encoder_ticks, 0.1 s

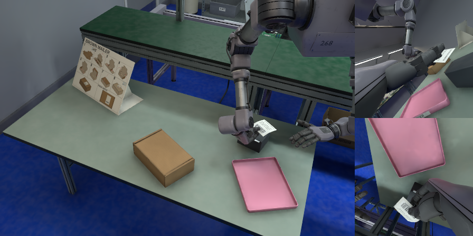R joints -50 3 101 40 -84 38, -108 -131 157, -59 80 -9, 6 -6 -100, 0, tips 15 42 124, 21 53 125, 5 51 125, -12 43 56, -28 40 51. L joints -45 5 79 100 -74 -147, -44 46 126, 18 -65 -74, -16 72 -67, 45, tips 113 -46 54, 26 -106 124, 5 -106 125, -15 -99 122, -39 -101 104. Torso joints 749. Base. Camera 917 -537 1112, -76 4 -65, 3 100 1
1474,2083,3192,2507,1090,2483,0,15,42,124,21,53,125,5,51,125,-12,43,56,-28,40,51,1537,2101,2951,3190,1206,381,45,113,-46,54,26,-106,124,5,-106,125,-15,-99,122,-39,-101,104,749,0,0,2048

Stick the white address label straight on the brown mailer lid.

1436,2079,3204,2577,1182,2542,0,17,56,119,20,47,122,5,44,122,-12,43,55,-27,40,51,1624,2140,2822,3278,1092,304,45,113,-46,54,26,-105,124,5,-106,125,-15,-99,122,-40,-101,104,749,0,0,2048
